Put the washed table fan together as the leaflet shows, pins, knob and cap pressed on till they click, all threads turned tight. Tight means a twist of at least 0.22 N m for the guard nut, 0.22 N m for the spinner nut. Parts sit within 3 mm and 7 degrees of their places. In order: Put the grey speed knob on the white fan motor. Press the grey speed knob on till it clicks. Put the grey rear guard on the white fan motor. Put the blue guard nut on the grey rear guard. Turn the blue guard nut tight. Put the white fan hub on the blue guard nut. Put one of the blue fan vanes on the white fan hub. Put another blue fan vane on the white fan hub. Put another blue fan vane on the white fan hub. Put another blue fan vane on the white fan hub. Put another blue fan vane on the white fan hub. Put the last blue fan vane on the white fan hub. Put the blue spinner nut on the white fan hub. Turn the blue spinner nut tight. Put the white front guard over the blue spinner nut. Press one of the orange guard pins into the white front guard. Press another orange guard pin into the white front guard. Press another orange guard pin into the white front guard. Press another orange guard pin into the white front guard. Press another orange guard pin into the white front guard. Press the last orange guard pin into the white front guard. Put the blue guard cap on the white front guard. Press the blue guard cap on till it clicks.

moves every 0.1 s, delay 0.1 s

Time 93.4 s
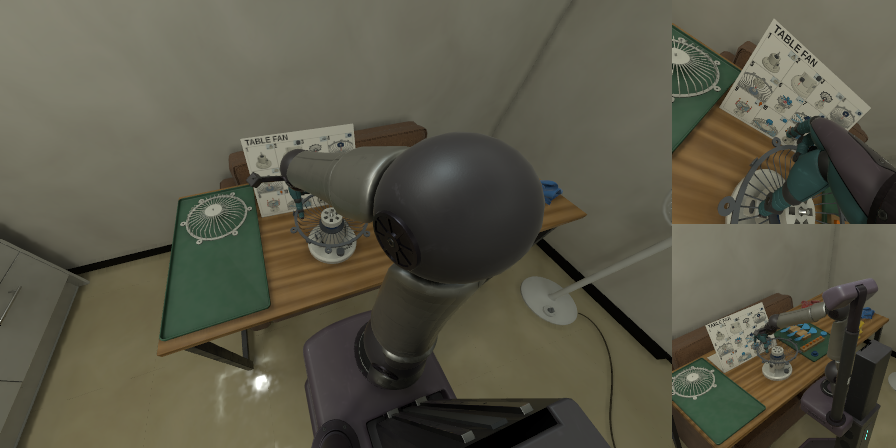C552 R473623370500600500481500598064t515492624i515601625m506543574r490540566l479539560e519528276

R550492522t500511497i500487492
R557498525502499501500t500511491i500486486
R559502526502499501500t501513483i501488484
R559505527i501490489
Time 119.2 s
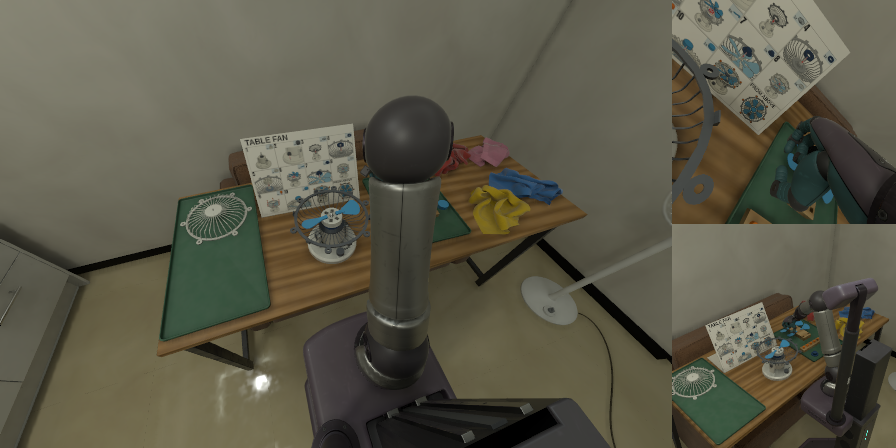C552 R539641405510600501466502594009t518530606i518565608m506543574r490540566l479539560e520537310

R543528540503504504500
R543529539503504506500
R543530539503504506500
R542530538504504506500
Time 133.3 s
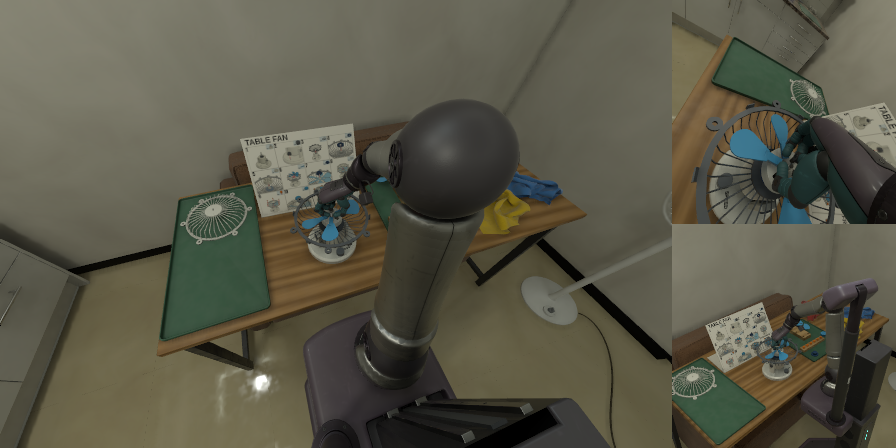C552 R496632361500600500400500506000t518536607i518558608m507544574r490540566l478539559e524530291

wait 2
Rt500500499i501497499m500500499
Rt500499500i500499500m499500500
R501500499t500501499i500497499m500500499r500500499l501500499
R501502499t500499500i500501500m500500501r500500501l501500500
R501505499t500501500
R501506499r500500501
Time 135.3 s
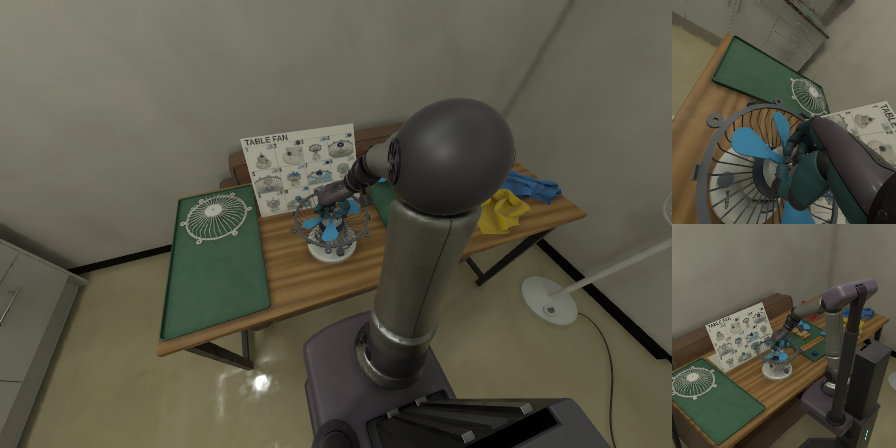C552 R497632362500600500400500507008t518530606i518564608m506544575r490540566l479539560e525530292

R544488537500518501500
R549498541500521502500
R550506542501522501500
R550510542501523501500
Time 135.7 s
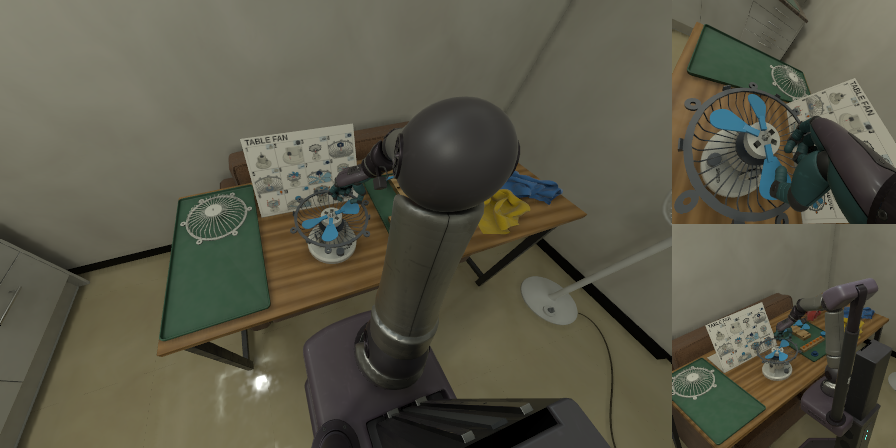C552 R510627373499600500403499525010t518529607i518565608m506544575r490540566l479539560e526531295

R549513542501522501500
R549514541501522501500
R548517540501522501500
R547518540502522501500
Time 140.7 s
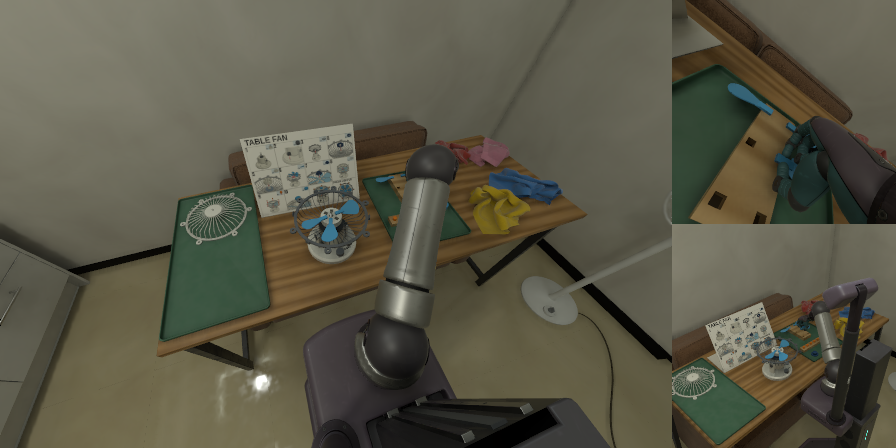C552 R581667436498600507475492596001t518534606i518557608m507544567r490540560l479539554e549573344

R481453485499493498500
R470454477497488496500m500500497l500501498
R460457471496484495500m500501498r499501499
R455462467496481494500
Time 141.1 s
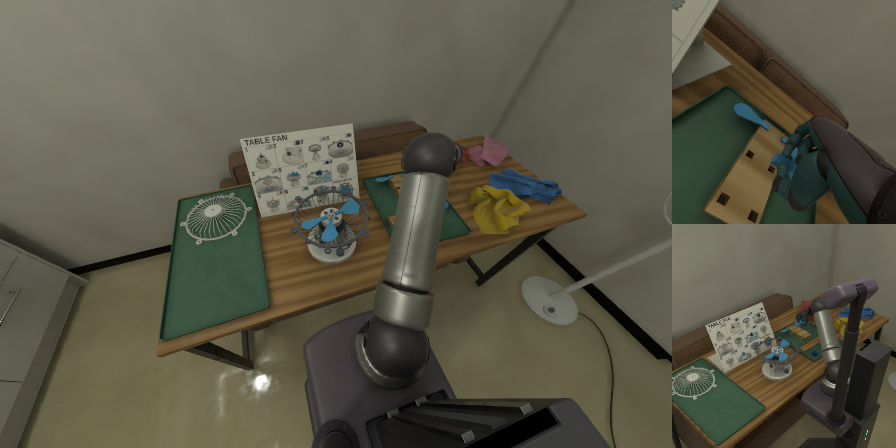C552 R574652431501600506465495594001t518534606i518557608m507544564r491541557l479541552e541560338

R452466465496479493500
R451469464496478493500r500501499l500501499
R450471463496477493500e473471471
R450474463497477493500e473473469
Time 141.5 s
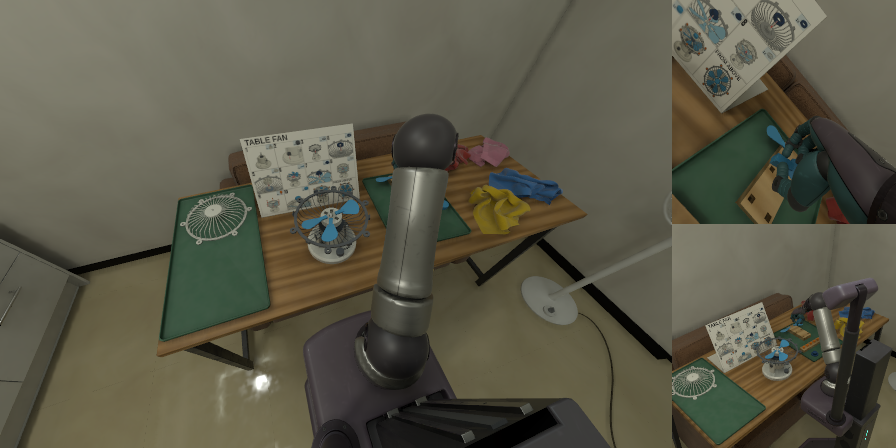C552 R560642421507600503446501584002t518534606i518557608m507545563r490542557l478541551e535551330

R450476463498477492500
R450478463498478492500
R450479462499478492500
R449480461499478492500
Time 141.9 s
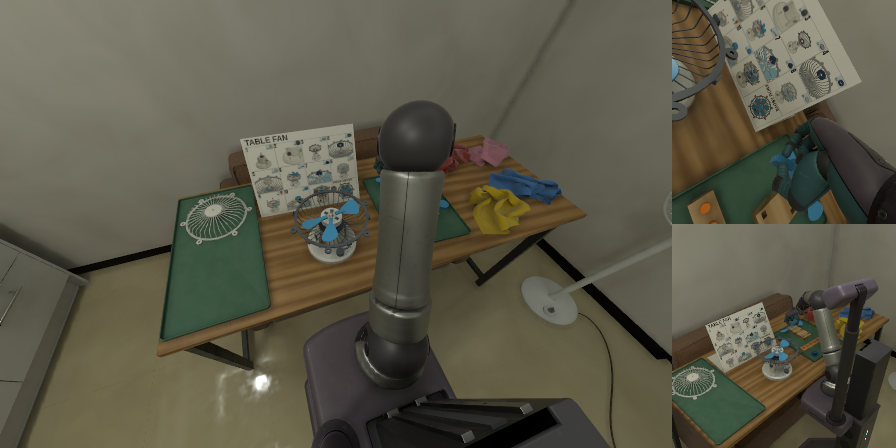C552 R543633408516599503426510566002t518534606i518557608m507545563r490542556l478542550e526541318

R449482461500477492500
R448484461500477492500
R448487460501478492500
R448489459502478492500
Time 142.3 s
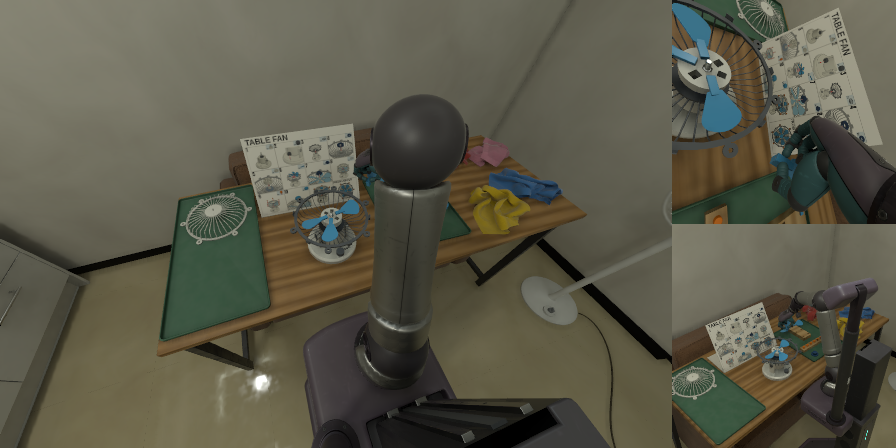C552 R525627395524597509412518544002t518534606i518557608m507545563r490542556l478542550e521534304

R448493459502479493500
R448497459503480494500
R453504463502483495500
R462510470502488496500
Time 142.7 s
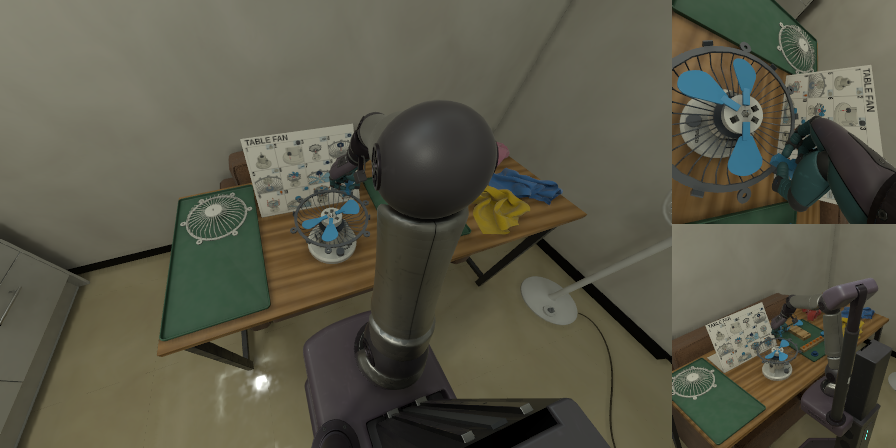C552 R507624381530594519406526520002t518534606i518557608m507545563r490542556l478542550e521530290

R475511480501493498500
R487507489
hold
hold
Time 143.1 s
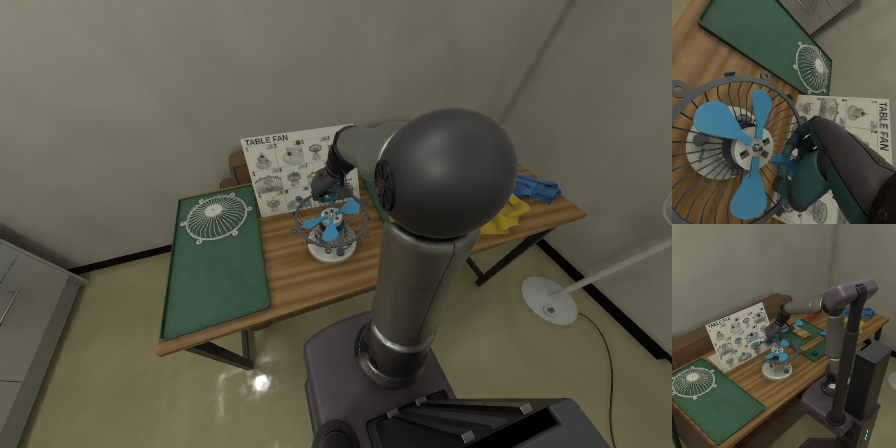C552 R496627374531592524405529510002t518534606i518557608m507545563r490542556l478542550e521529286

hold
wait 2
R502500500
R503500500
hold
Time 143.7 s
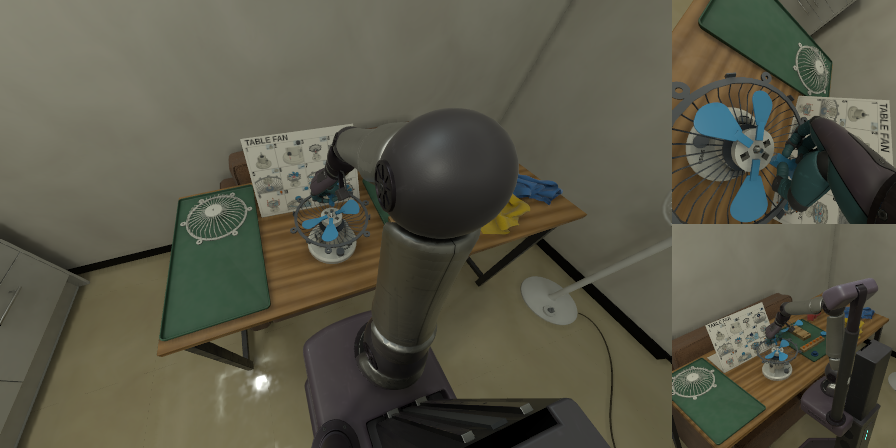C552 R496627373530592524405529510002t518534606i518557608m507545563r490542556l478542550e521529286

hold
hold
R499504498499500501500
R498508498499499502500
R499511498
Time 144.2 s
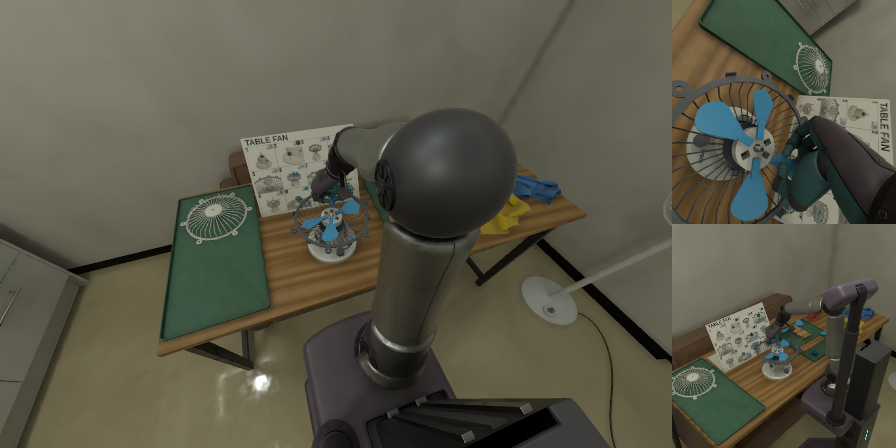C552 R496628373530592524405529510002t518534606i518557608m507545563r490542556l478542550e521529286

R500511499500499502500
R501509499
R501507499
R500505499
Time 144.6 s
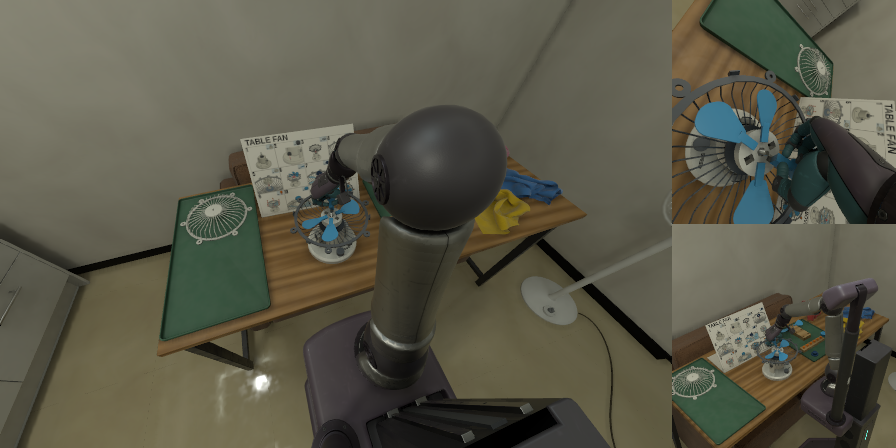C552 R496632373528593523404527509002t518534606i518557608m507545563r490542556l478542550e520530288

R500503499
R499502498
R499501497
R498501496499500501500
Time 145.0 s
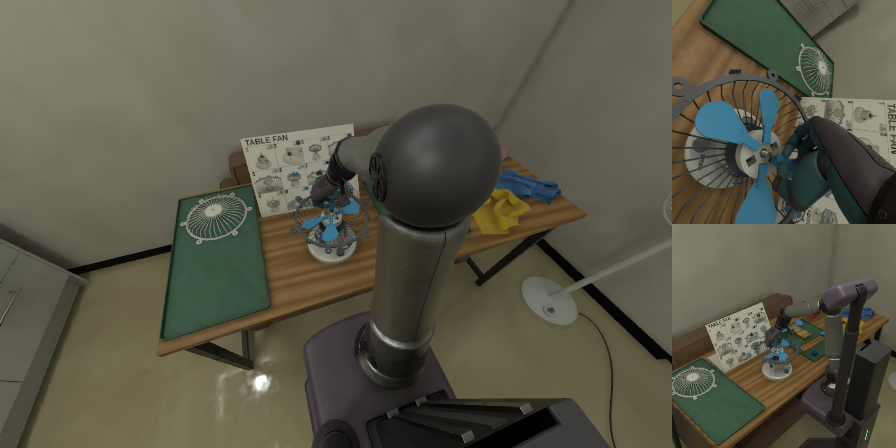C552 R495633373528593523404526509001t518534606i518557608m507545563r490542556l478542550e520530289

R499501496498500502500
R501502499495500506500
R504502501491500510500
R505504503487500514500e496508527
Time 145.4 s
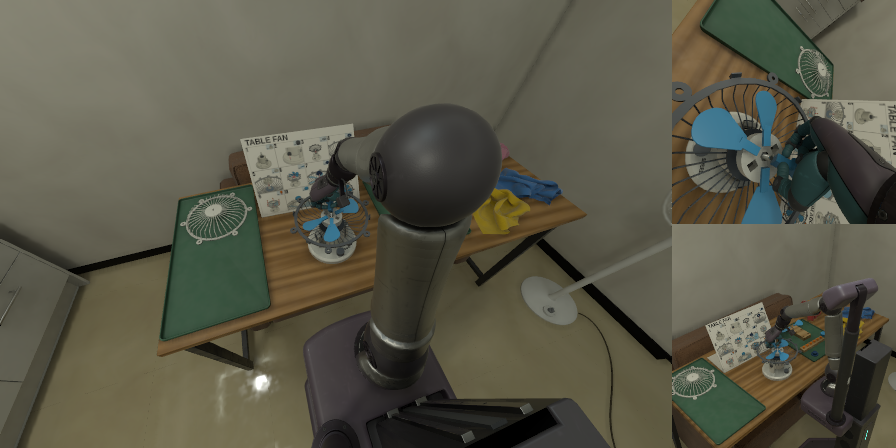C552 R495633372525594521403524508001t517534606i518557608m507545563r490542556l478542550e520530289

R506506504485500516500
R506507504486501516500
R506507503489501513500
R504505501493501509500
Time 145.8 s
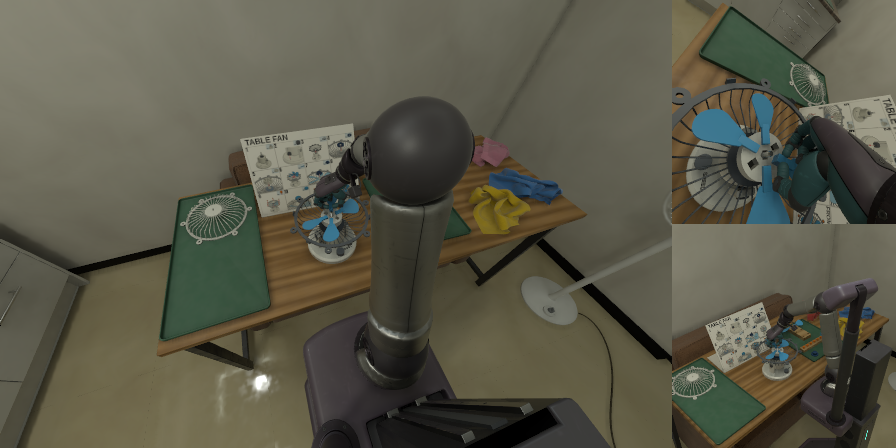C552 R496635373508600505400508506001t518534606i518557608m507545563r490542556l478542550e519533299

hold
hold
hold
Rt500505498i501494497r500501500
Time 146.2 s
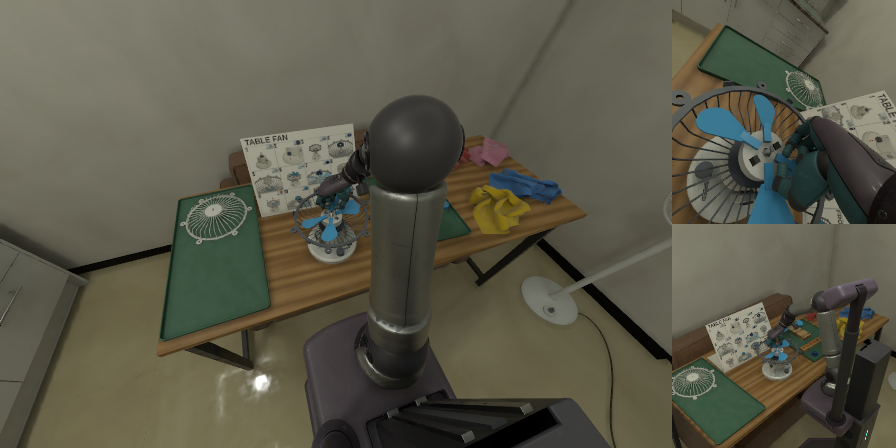C552 R496636373501600499400501506002t518534606i518557608m507545563r490542556l478542550e520534304

Rt500502499i500498499r500501500
Rt500499500i500501500r500499500
Rt500496501i499503500r500499500
Rt500494501i499505500
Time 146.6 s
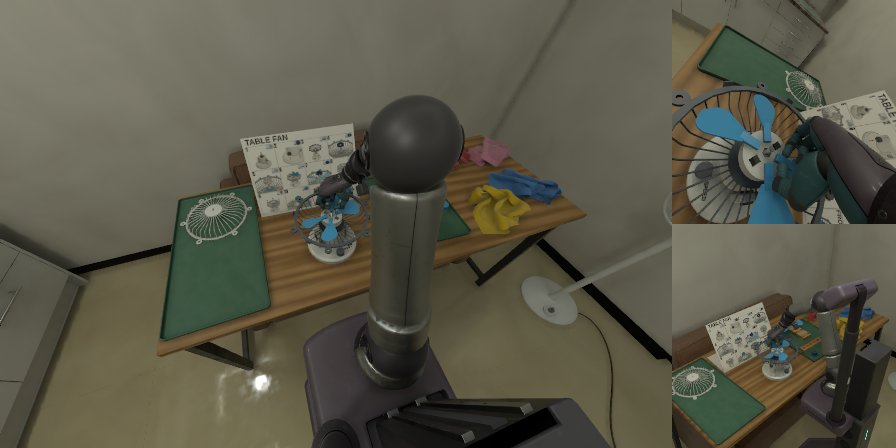C552 R496637373501600499400501506002t518534606i518557608m507545563r490543556l478542550e520534304

Rt500493500i499507499m500499505r500499504l501498502
Rm500500506l500498505
Rt499496500m500500506r500499507l500499504
R502498500t499497501m500500506r500499505l500499506
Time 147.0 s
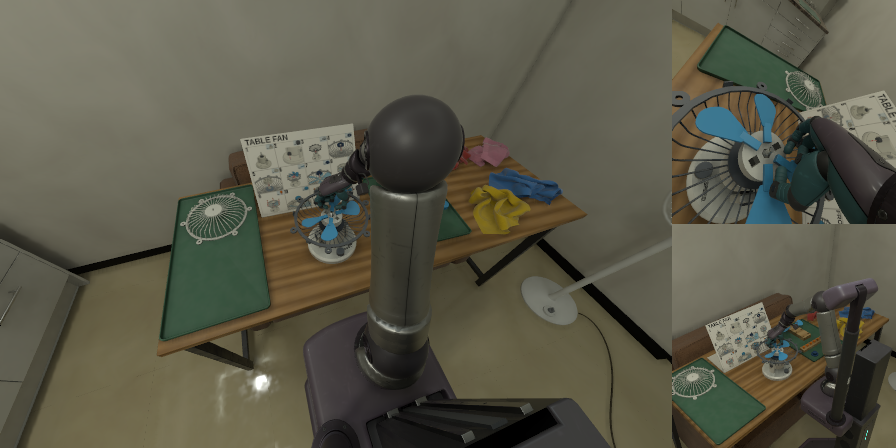C552 R496636373501600499400501506011t518528606i518564608m507544567r490541559l479540553e520534304

R503487501i500499500m500499505r500500504
R506476505500502500500i500499500r500500502l501499504
R516473517500508500500t500502500r500500502
R528479530500515501500t500504500
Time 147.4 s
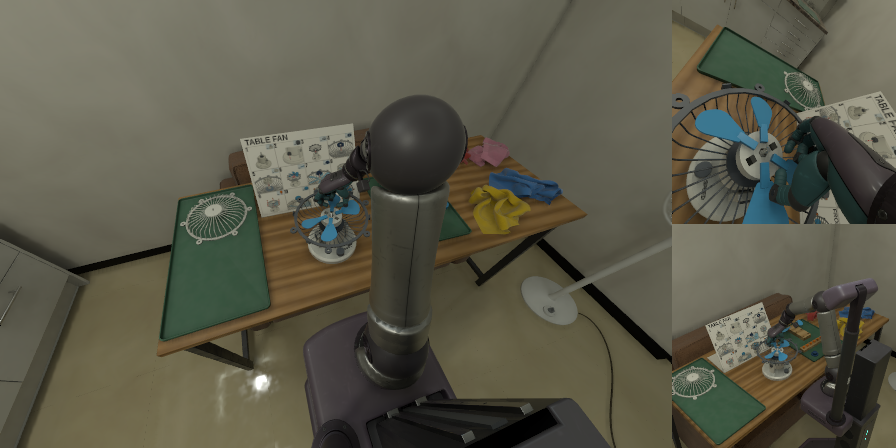C552 R497633374501600499400501507014t517525607i518565608m507543573r490540564l479539558e520534302

R538492540500520502500
R541503544501522502500
R541511544501523501500
R541514544501523501500
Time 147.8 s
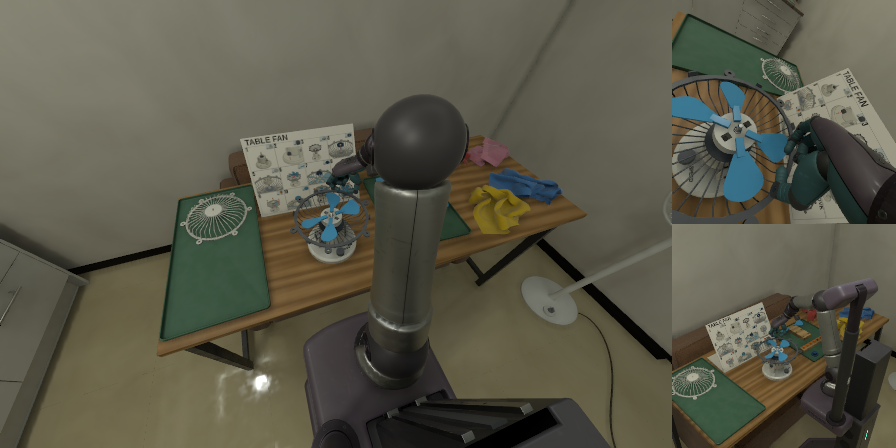C552 R507629386499600499404499527010t517529607i518565608m507543574r490540566l479539559e522535307

R540517543501523501500
R540519544502523501500e505518531
R540521544502524501500
R540522544502524501500
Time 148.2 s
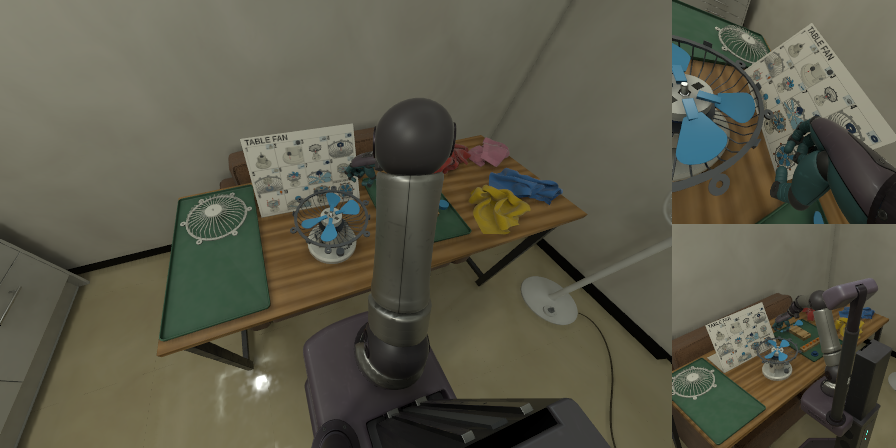C552 R523635404497600500417498556010t517529607i518565608m507543574r490540566l479539559e525543320

R540523543502523501500
R540524543502523501500
R540525544502523501500
R540526544502522500500
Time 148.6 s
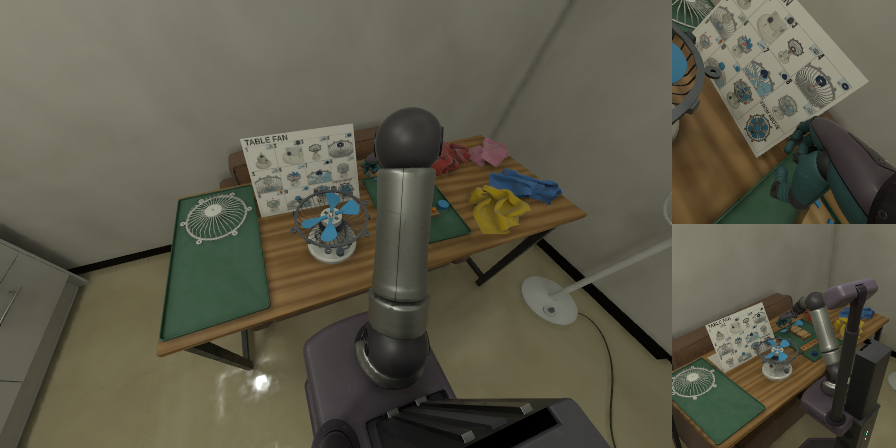C552 R535643418496600502434496575010t517529607i518565608m507543574r490540566l479539559e528549328

R540526544503522500500e508534531
R539527544503521500500e508537531
R538527543502520500500e509540530
R536527541502518500500e511542529
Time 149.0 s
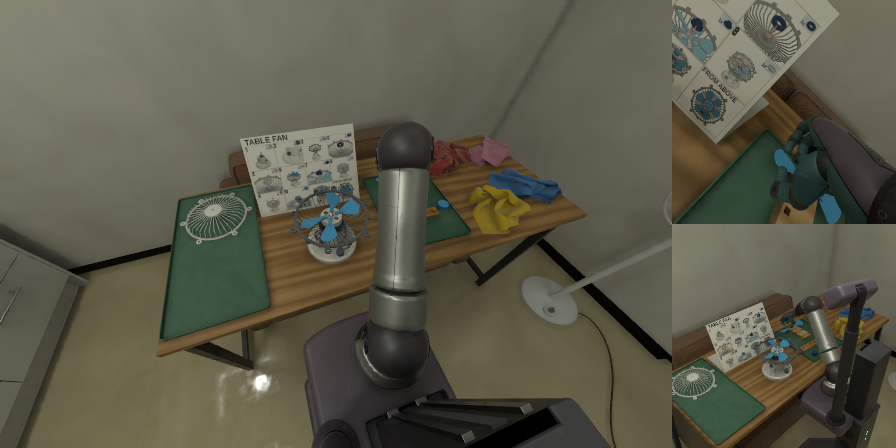C552 R550652434497600505456494590010t517529607i518565608m507543574r490540566l479539559e531560339

R532524535502514500500
R524520527502509500500
R514511516
R506505507
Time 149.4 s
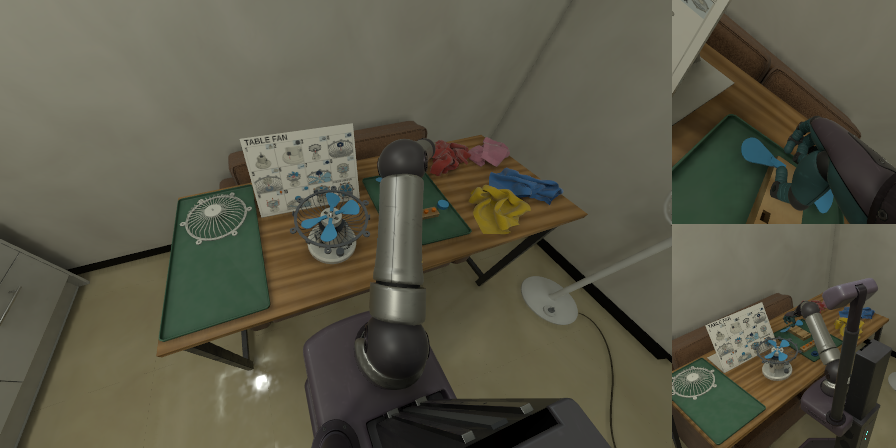C552 R561661447497600507473493596010t517529607i518565608m507543574r490540566l479539559e535574348

hold
hold
hold
hold
hold
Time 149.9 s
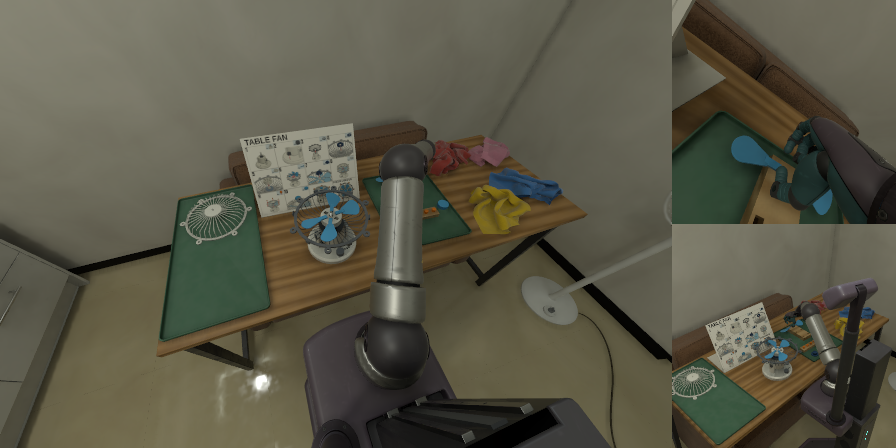C552 R563662449498600508474492596010t517529607i518565608m507543574r490540566l479539559e536577349

R499498499
hold
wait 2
R500508499
R500516499
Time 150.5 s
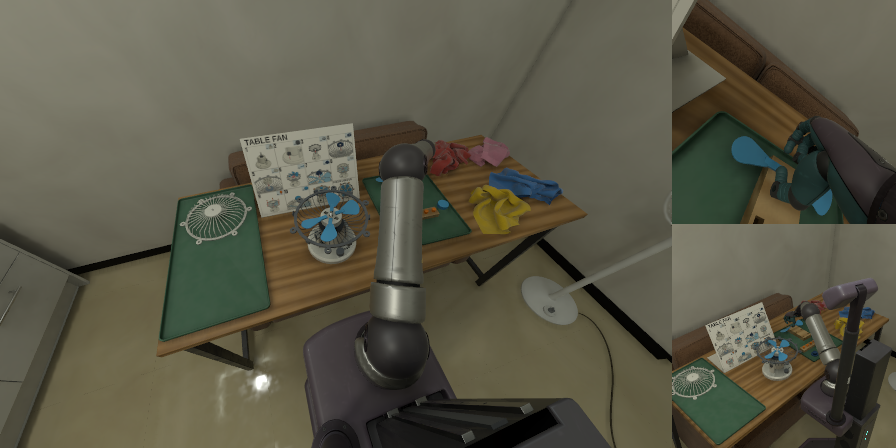C552 R563662449498600508474492596010t517529607i518565608m507543574r490540566l479539559e536576349

R500521499
R500517499
R500510499
hold
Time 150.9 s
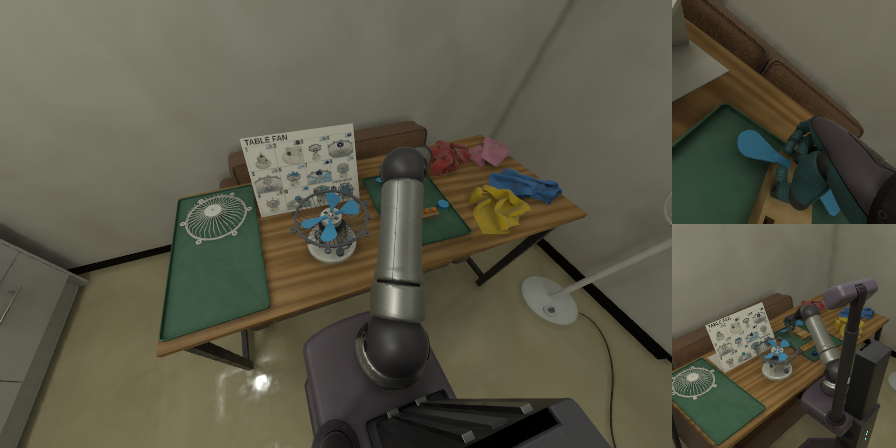C552 R563669449498600507474492596010t517529606i518565608m507543574r490540566l479539559e537579350

hold
Rt500503500i500495500
hold
hold
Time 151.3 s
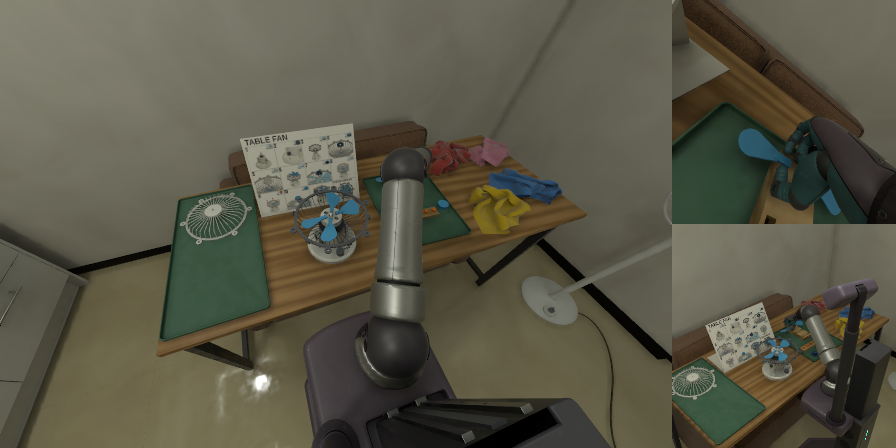C552 R563669449498600508474492596007t517531606i518562608m507543574r490540566l479539559e537580350

R500501499500501500500t500503501i500495500
Ri500495500
Ri501495500
Ri500499499
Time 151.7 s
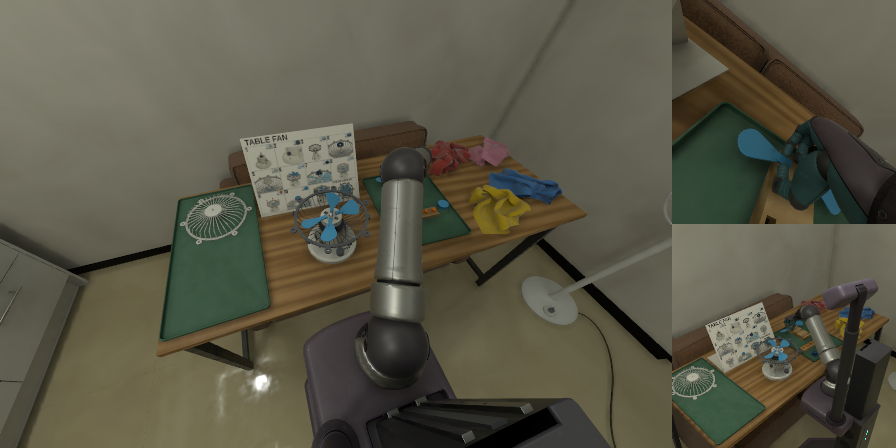C552 R563669449498600507475492596002t517534606i518558608m507543574r490540566l479539559e537580350

Rt501501499i501497498
Rt501504498i501494497m500500497r500500497l500500498
Rt501506497i501492496l501500497
Rm500500497r500500497
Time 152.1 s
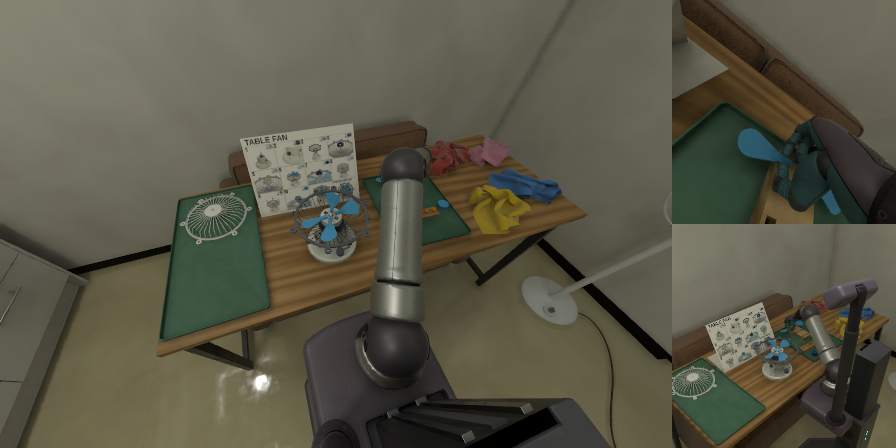C552 R563669449498600507475492596001t517534606i519557608m507543572r490540564l479539558e537580350

Rt501507497i502491496m500500497r500500497l501501497
R500499499m500500497r500500497
R500492499m500500497l500500498
R499483498500499500500m500500497r500500497l500500498
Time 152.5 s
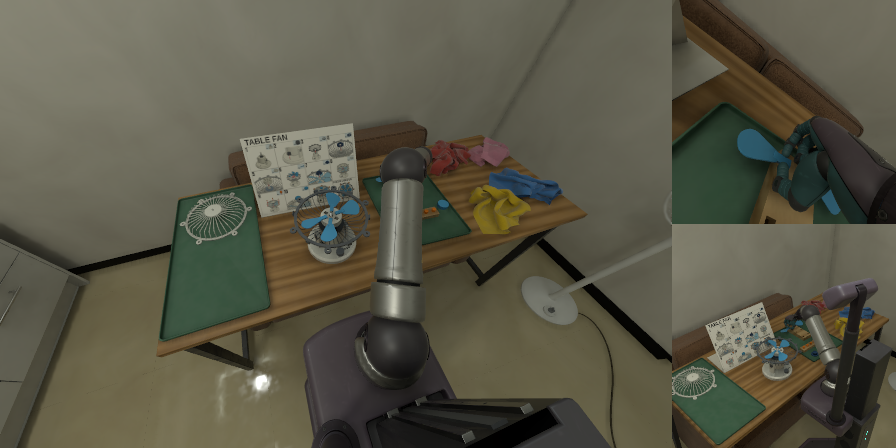C552 R563669449498600507475492596001t518534606i519557608m507543568r491540561l479539555e537580350

R497469495500497500500
R493459489499494500500m500500497r500501497l500501498
R485454478497485500500e494473486
R476455467495475501500e496472485
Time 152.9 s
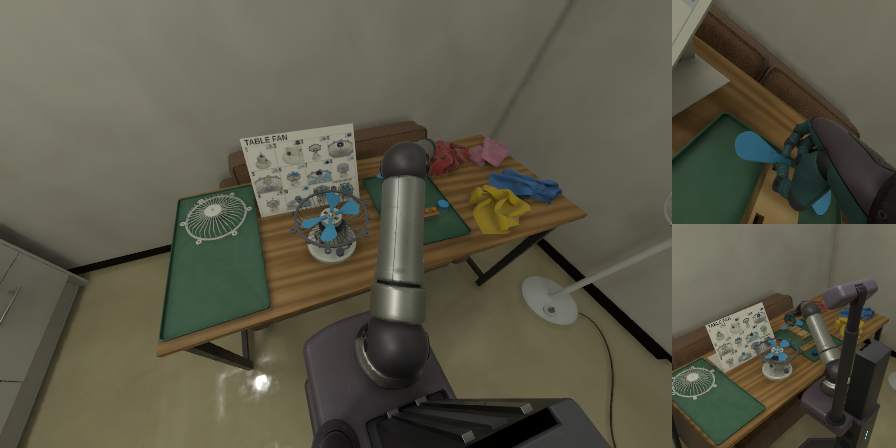C552 R561659447497600507470493595001t518534606i519556609m507543565r491541558l479540553e536575348

R470459459493467501500m500501498r499501499l500501499e498475485
R467463454492462500500e499478486
R465467452492459500500e497483488
R463469450491458499500m500501500r500501499l500501499
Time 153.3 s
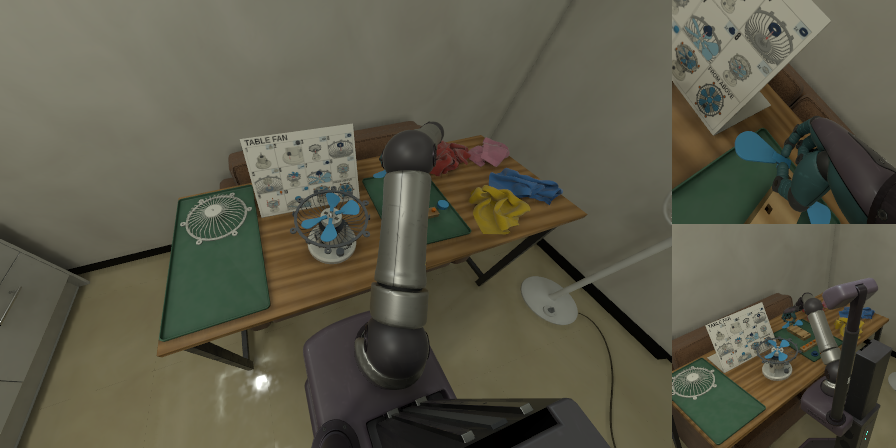C552 R551645433497600498436500577001t518534606i519556609m507544563r490542557l479541552e535565342

R462472449491457498500
R461473448491456496500
R461475448492456495500
R460477447492456495500
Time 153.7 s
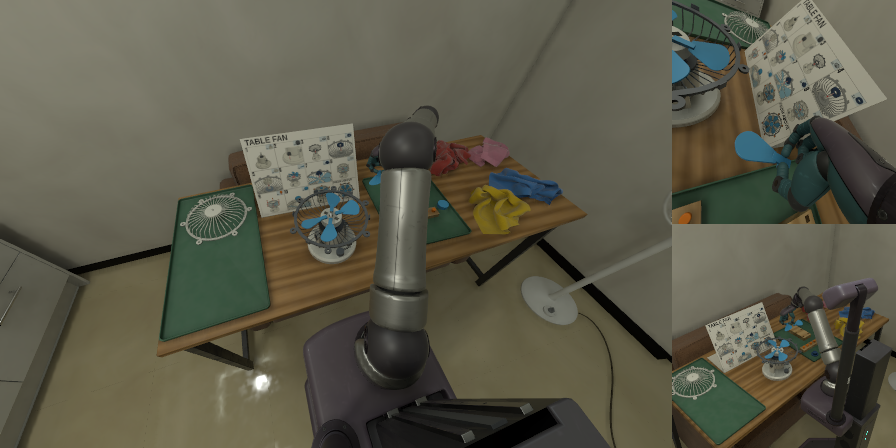C552 R538635415504599488407508535002t518534606i519556609m507545563r490542556l478542551e532559338

R460479446493456494500
R460481445494455493500
R459482444495456492500e468478472
R459485443496456492500e468477467
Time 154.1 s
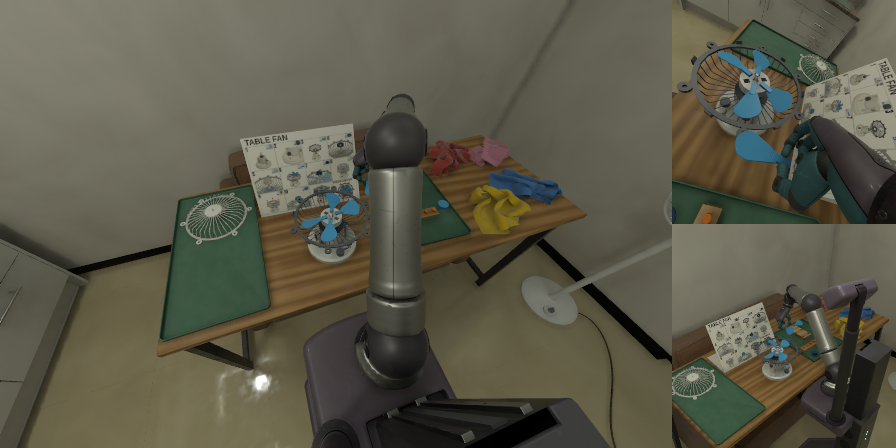C552 R525628397519597487403517482002t518534606i519556609m507545563r490542556l478542551e524551331

R459487443497457492500e470476462
R459491442498458492500
R460496444500461492500
R463502446500466493500
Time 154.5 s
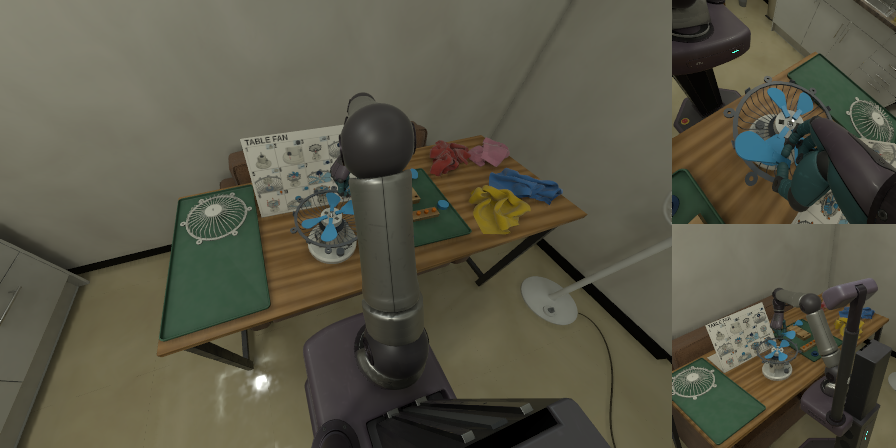C552 R511624377533594499427525436002t518534606i519556609m507545563r490542556l478542551e513542318

R471508456500475495500
R479512467500484497500
R488510482500492499500
hold
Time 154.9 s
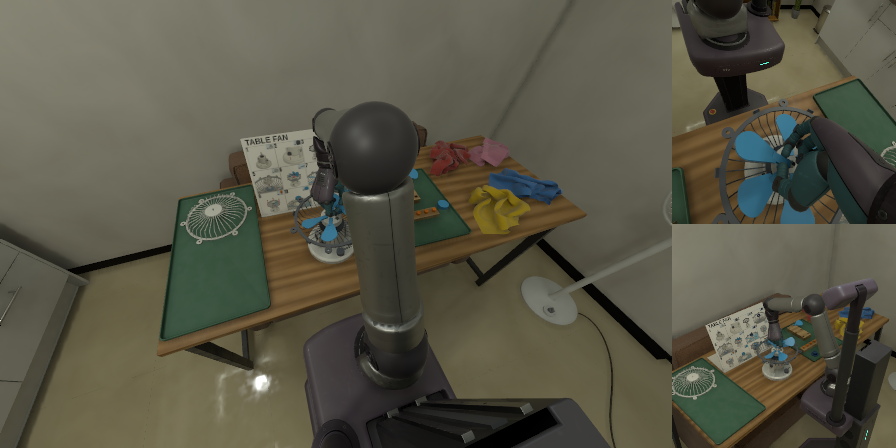C552 R501627364537592510450529418002t518534606i519556609m507545563r490542556l478542551e510537306

hold
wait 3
R502500499
hold
hold
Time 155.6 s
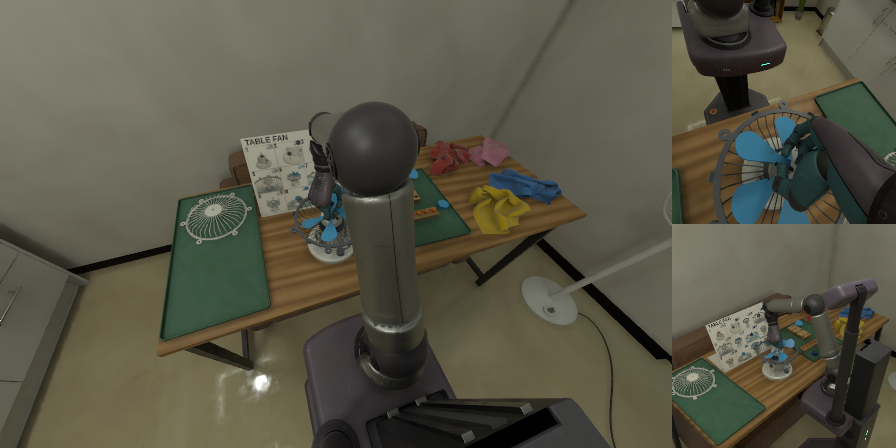C552 R501628362537592510451529418002t518534606i519556609m507545563r490542556l478542551e510536305

hold
R500504500501502498500
R500508500502504496500
R500511500502504496500
R500511499
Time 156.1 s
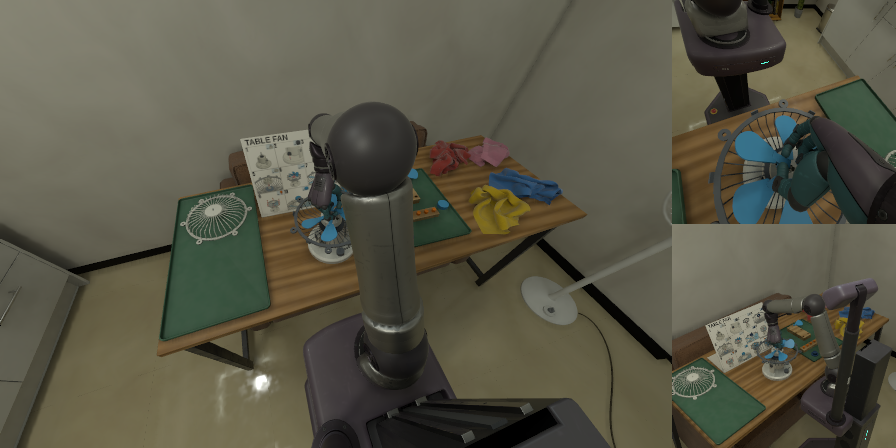C552 R501629363539591510450530419002t518534606i519556609m507545563r490542556l478542551e509537305

R501509499
R501508499
R501505500
R500503499
